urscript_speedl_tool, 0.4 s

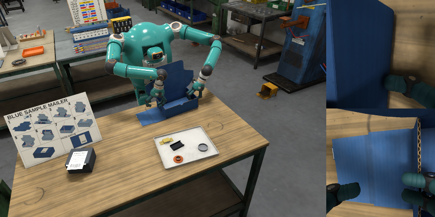R -117 848 1178, -26 96 1, 89 24 40, 48, tips 0 -33 130, 12 32 131, -12 32 131. L 137 896 1289, -43 90 -12, 82 44 37, 9, tips 0 13 127, 12 -14 130, -12 -13 130. Base. Camera 1739, -4 59 80, 100 7 0

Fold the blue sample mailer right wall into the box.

speedl(in_tool([0.000, 0.001, -0.003, 0.00, 0.00, 0.00]), a=5) # right
rq_move(162) # right
set_thumb([0.000, 0.008, 0.000]) # right
set_index([0.000, -0.015, -0.002]) # right
set_middle([0.000, -0.018, -0.004]) # right
speedl(in_tool([0.000, 0.000, 0.000, 0.00, 0.00, 0.00]), a=5) # left
rq_move(255) # left
set_thumb([0.000, 0.000, 0.000]) # left
set_index([0.000, -0.004, 0.003]) # left
set_middle([0.000, -0.001, 0.003]) # left
set_base([0.000, 0.000, 0.000])
